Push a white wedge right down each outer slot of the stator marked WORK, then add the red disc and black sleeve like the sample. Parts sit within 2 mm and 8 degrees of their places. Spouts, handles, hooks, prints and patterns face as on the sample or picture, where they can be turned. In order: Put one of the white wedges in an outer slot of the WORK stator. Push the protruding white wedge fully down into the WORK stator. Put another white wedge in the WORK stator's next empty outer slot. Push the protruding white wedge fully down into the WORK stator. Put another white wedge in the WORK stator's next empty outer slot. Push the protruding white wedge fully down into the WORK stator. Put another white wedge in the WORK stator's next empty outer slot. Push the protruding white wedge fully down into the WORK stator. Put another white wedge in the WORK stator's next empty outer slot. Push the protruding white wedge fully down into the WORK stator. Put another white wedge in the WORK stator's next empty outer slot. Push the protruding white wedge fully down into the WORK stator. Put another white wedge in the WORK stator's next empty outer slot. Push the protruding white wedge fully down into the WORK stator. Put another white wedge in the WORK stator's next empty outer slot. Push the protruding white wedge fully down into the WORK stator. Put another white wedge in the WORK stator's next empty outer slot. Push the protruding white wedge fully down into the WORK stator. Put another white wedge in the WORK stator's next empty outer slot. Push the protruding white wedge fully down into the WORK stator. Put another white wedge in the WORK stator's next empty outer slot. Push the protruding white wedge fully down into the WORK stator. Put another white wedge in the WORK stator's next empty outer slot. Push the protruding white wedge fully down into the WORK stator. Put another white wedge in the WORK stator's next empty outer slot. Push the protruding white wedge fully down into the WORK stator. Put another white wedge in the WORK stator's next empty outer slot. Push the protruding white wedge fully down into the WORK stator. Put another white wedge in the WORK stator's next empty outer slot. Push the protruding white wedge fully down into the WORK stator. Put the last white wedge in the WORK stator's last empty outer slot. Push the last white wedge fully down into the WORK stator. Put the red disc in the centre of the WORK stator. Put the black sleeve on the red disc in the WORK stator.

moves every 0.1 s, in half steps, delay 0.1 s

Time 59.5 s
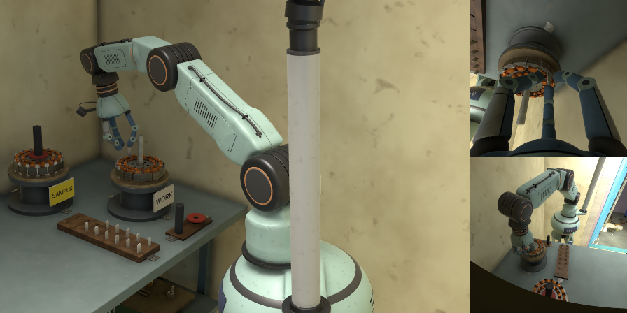C521 R431657662527596500549486586019t500482646i515509647m485509647e471583599

R500516500
R500522500
R500528500
R500530500
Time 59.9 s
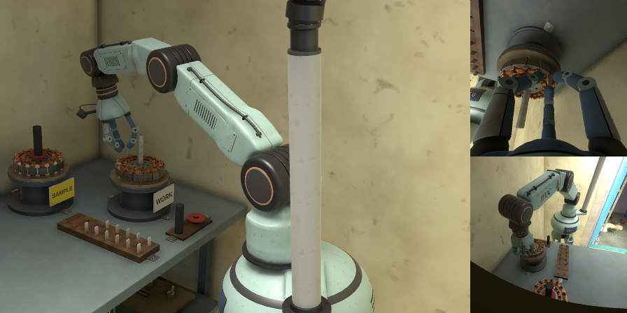C521 R431658662528596500549486586020t500482646i515509647m485510645e471585599

R498532501m500498502
R498534501
R498534501m501497502
R500532500m501498502
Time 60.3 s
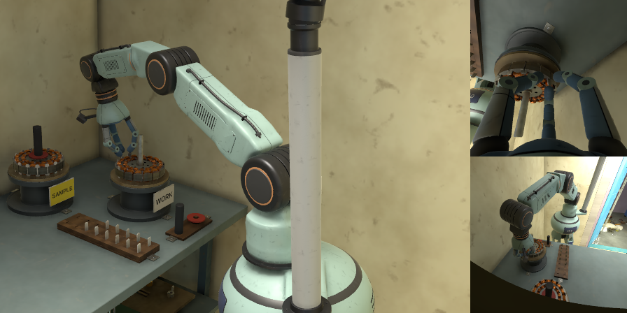C521 R431662662528596500549485586020t500482646i515509647m484509646e470586599

R500530500
hold
R498530501m500499503
hold
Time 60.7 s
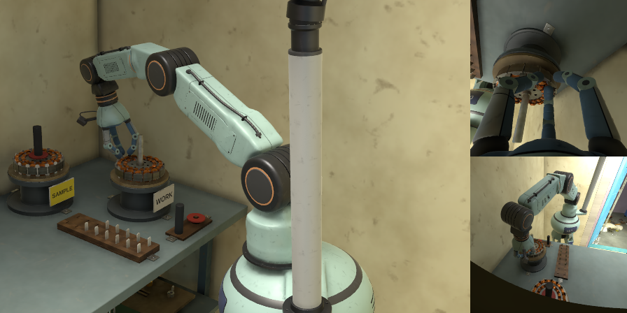C521 R431663662529596500549485586019t500483646i515509647m485509645e470586599

hold
R498506501498492505500m500499504
R496484502499484507500
R493472494500480509500
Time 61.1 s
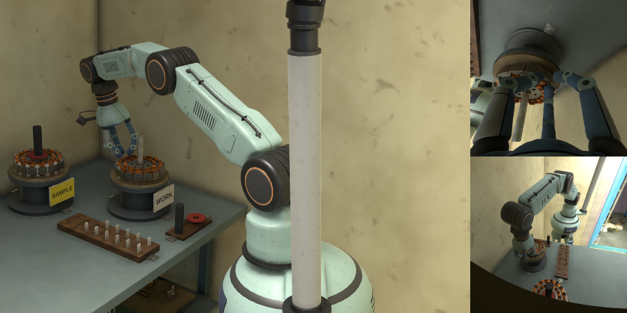C521 R431662662528596501546486588019t500482646i515509647m485508648e470586599

R491464480499480507500m500500499
R483474453499476507500m500501498
R475486428498470510500m500501498
R476494410498468510500
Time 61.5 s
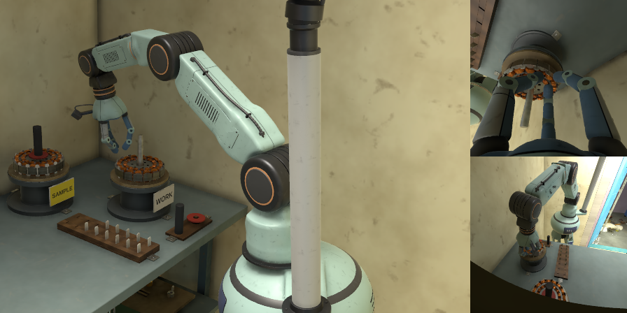C521 R427657655522597504531489595019t500482646i515509647m485508648e472576594

R481500403497466508500
R486512403495464509500
R488524407495464509500
R488538413495466509500
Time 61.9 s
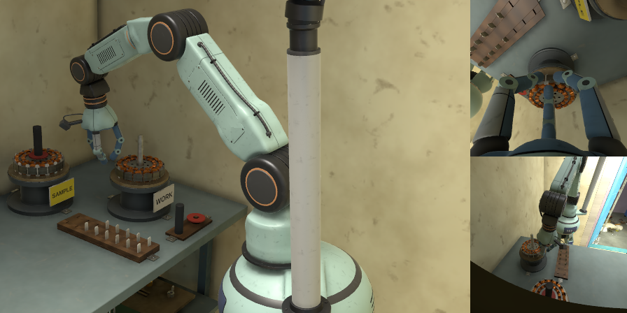C521 R423658634513599507505492600019t500482646i515509647m485509647e474561580

R488548417493466508500
R489556419493464508500
R489562424493464508500
R491566429492466506500
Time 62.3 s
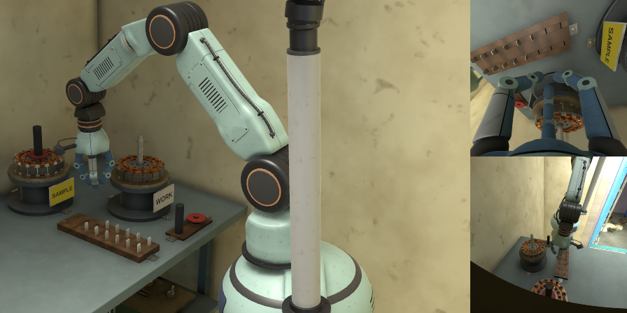C521 R420669616506600506479496598019t500482646i515509647m485509647e474556572

R493570437492466506500
R495572456492468506500
R497568479494474505500
R498556492496484502500
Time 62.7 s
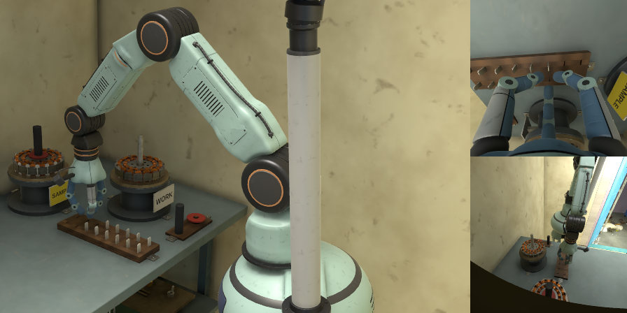C521 R419684604501600501455499590019t500482646i515509647m485509647e470559570

R499536498498496501500
R500516500
R503506501
hold
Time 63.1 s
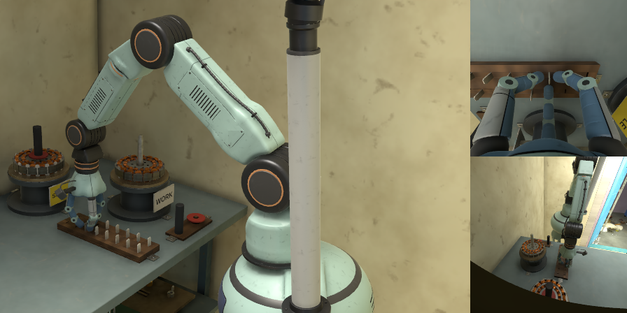C521 R418691603500600500452500588019t500482646i515509647m485509647e466564572

hold
Rt500505501i496498500m505497499
Ri494497499m505497500
Rt500506501i494496499
Rt500508499i493496498
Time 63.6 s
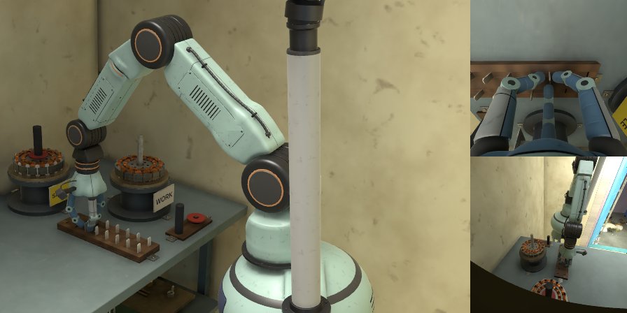C521 R419691604500600500452500588011t500486647i512507646m488507647e466564572

Rt500507498i493496497
Ri493496497
Rt500504498i493495496
Rt500506497i493494496
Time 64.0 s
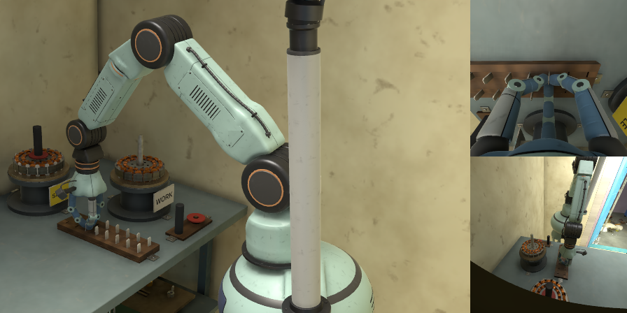C521 R419691604500600500452500588003t500492647i506505645m490506647e466564572

Rt500508496i493493495
Rt500509496i493492495
Rt500509495
Rt500510495i494491494
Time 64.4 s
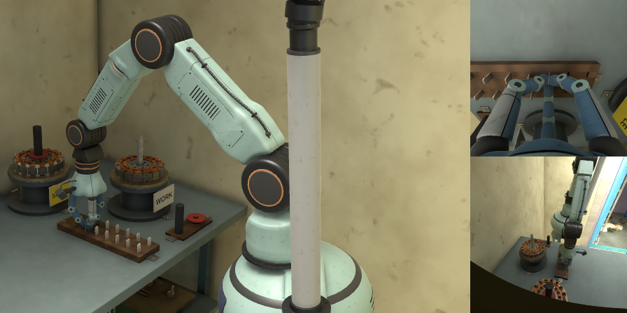C521 R419691603500600500452500588002t500493646i506505645m490506647e466564572

R500496500
R500480500
R501458502500504500500
R502430508500512500500
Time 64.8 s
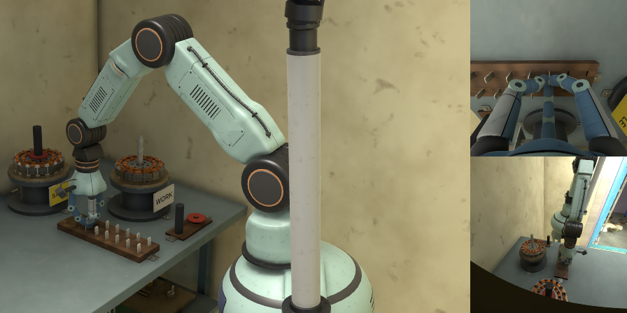C521 R419689603500600500452500588001t500493646i506505645m490506647e467563572

R502408519500522500500
R507410543500528500500
R512422569500528500500
R514432586500528500500
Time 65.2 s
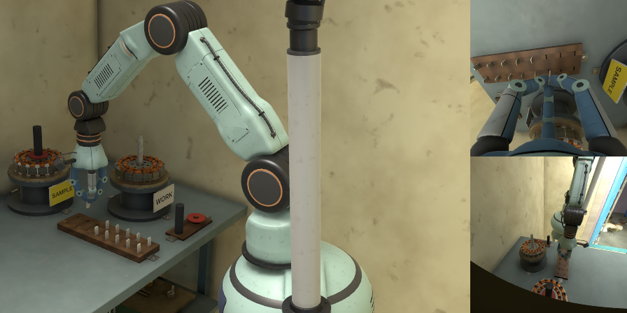C521 R419672608500600500465500594001t500494646i506505645m490506647e475555570

R517442594499528498500
R517450598499528498500
R518460600500528500500
R518474604502528499500
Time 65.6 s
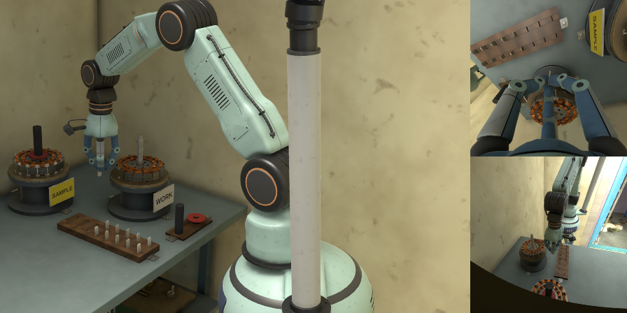C521 R423658628500600499486501599001t500494646i506505645m490506647e479555577

R520488610502530499500
R525496605500528500500
R531500596500526500500
R547504573503524501500
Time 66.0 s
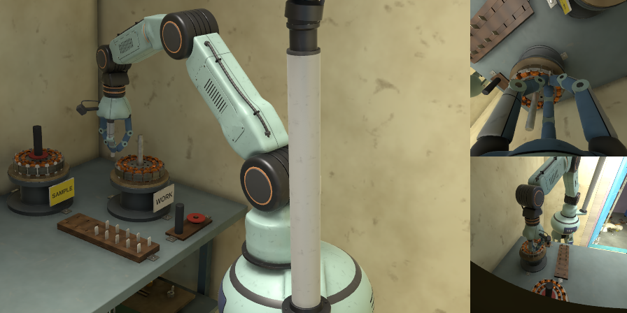C521 R428654651500600499508501600001t500494646i506505645m490506647e480563589

R560506545503522501500
R558504520502516499500
R545504506502512499500
R522502501
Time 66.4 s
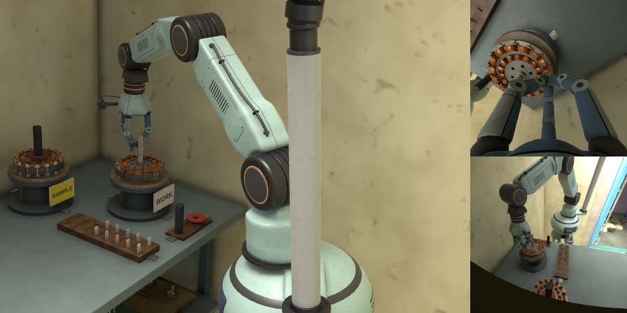C521 R441655663500600500525500597001t500494646i506505645m490506647e486563594

R506502499
hold
hold
R498500505497500497500
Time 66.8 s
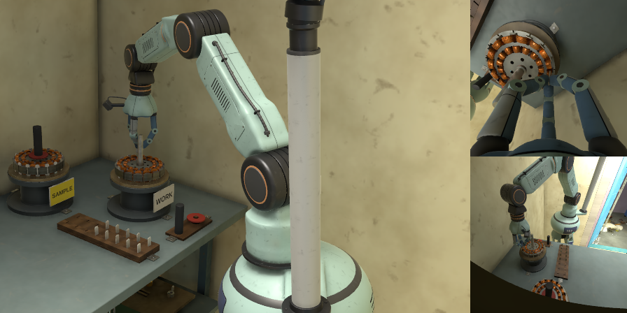C521 R442656663500600500526500596001t500494646i506505645m490506647e486562594

R497502508493500494500
R496506511493500494500
R495508509
R499510503497500499500
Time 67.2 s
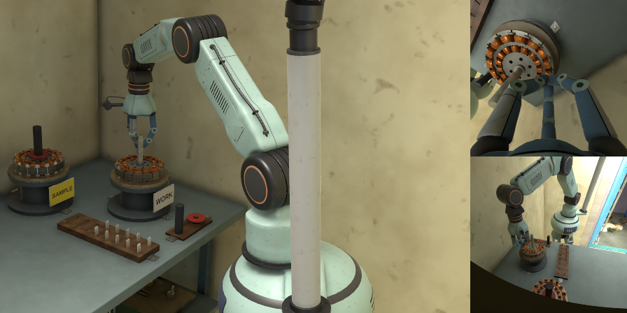C521 R442656664503600497526503596001t500494646i506505645m490506647e485566597

R501510497
R501512497
R500512500
R501514502
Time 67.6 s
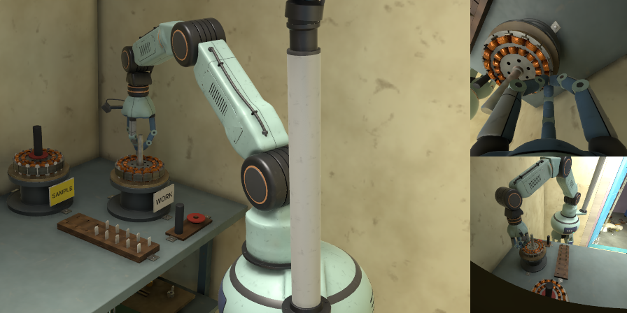C521 R442659664503600495526504596001t500494646i506505645m490506647e484568598

R499516503
R499518503
R499520503
R499514503t500500499i496495498
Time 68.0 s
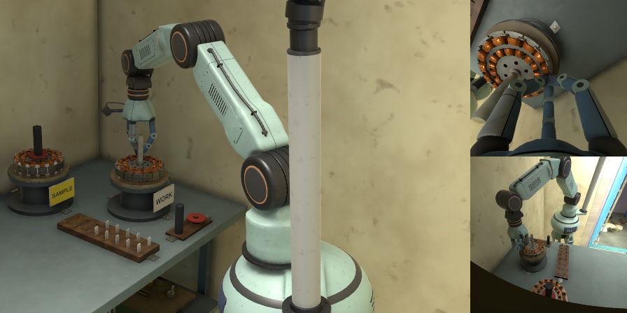C521 R442661664503600495526504596001t500494646i506505644m490506647e484569599

R500506500t500499500i496494499
Ri498496499
R500506500t500502500
Rt500504499m500501499
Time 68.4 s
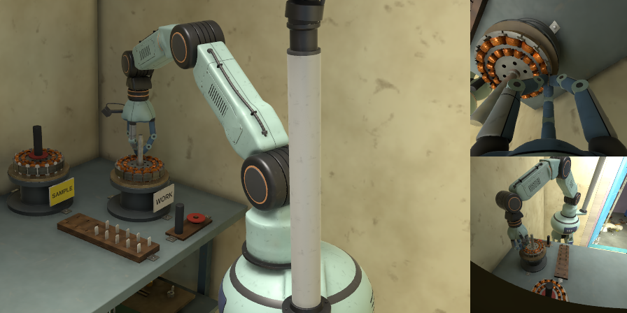C521 R442661665503600495526504596002t500492646i505505644m490505647e484569599

Rt500505498m500502499
Rt500504499i498497499
R500504500500502500500t500501500i499499500m500500501
R498502501501506497500t500498500i501500500m499499501
R498494501501518493500t500496500i503501500m497500501
R496484502501530488500t500494500i505502500m495502500
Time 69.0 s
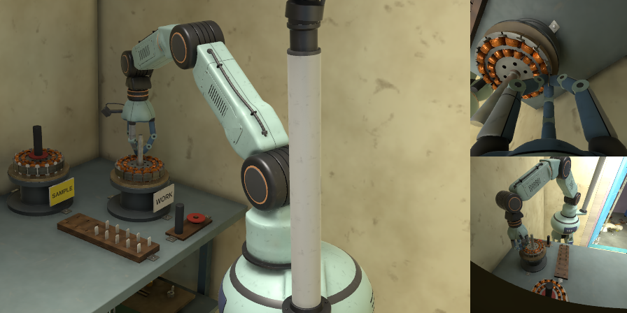C521 R442661665505600495532503595005t500491647i507506645m489506647e483570599

R492478502502534486500t500491500i509503501
R490480502501534484500t500492500i506502502
R486482504501536484500t500496500i505501502
R483488506502536486500
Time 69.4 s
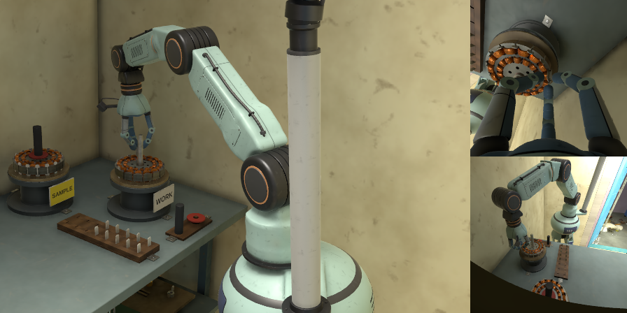C521 R440657665514599494553498585018t500482647i513508646m485508647e481573600

R482494504502536486500i501500500
R486502502502534486500
R491506504502530486500
R495506503501524488500
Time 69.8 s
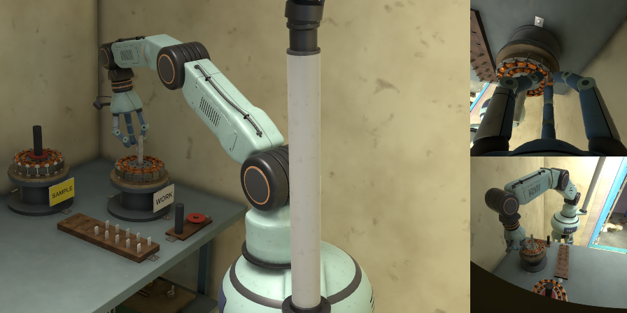C521 R437656666522597491573489567019t500482647i515508646m485508647e476583603

R496508500499514494500
R498510501
R500514500
R502516499
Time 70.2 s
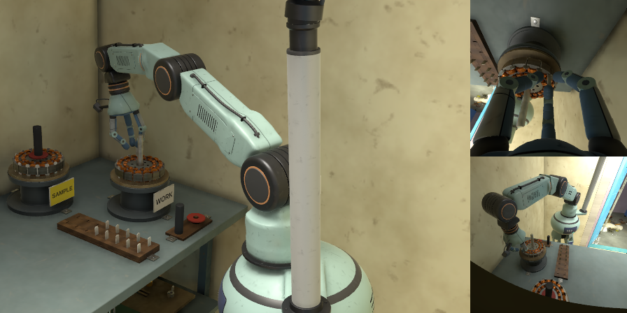C521 R437657666526596489578486561019t500482647i515508646m484508647e474591605

R500522500
R499528503
R499530503
R500530500
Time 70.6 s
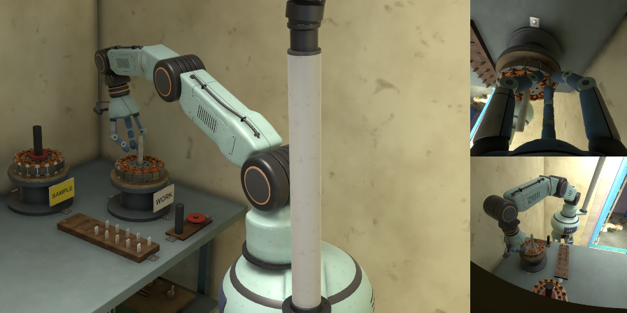C521 R437660666526596489578486561019t500482647i515508646m485509646e474591606

R500530500m500500502
R498530501
R499530503
R501530502
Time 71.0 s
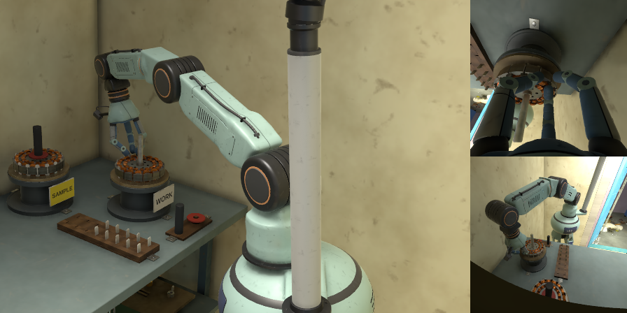C521 R437663666526596489578486561018t500483646i515508646m485508645e474592606

R501530502m499501503
hold
hold
R499506503502488504500t500498501m499501504
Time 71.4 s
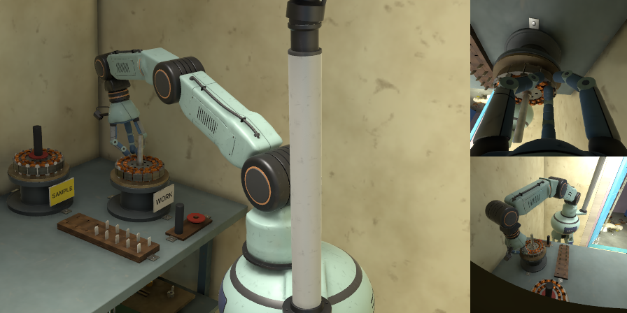C521 R437663666526596489578486561018t500484646i515508646m485508645e474593606

R496484502501478506500
R489470496502476508500m499502503
R480462485503474507500m500501500
R466474465503470505500t500501499m501500498
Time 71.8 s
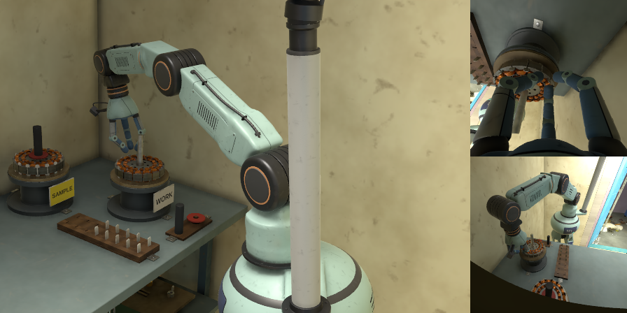C521 R435659665524597493569488571020t500482647i515508646m484509649e474587604

R456488448501466506500t500501500
R461496434500464509500
R475498428500464509500
R491498423499464507500
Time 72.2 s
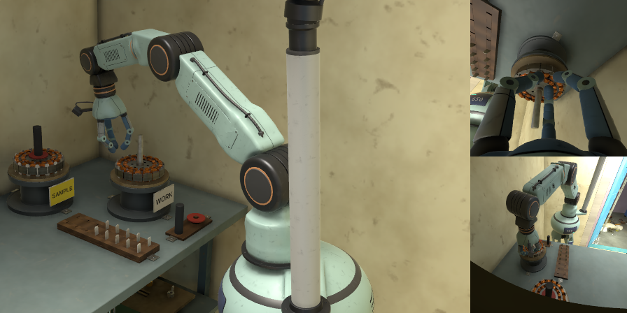C521 R427656654520598500549490587019t500483647i515508646m485509647e472576594

R502498420499462507500
R507500420499462507500
R511504420497464508500
R514516425496466506500
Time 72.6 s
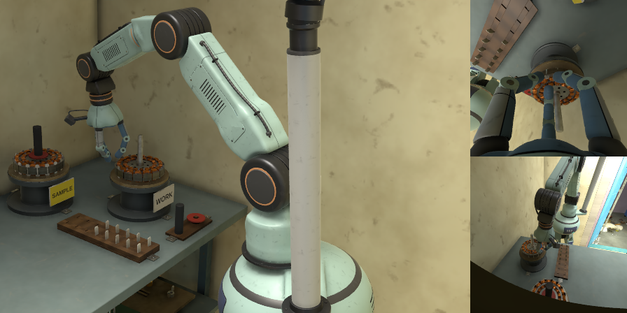C521 R427656636514599505523492597019t500483647i515508646m485509647e476560581

R513528428496464506500
R509540434496464506500
R509548439496462506500
R510556445494464505500
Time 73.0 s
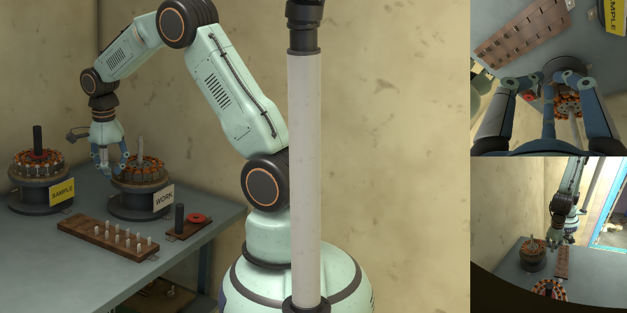C521 R429665619507600506492495600019t500483647i515508646m485509647e479552571

R508560450494464505500
R508566456494464505500
R506568462494464505500
R503570474494466505500
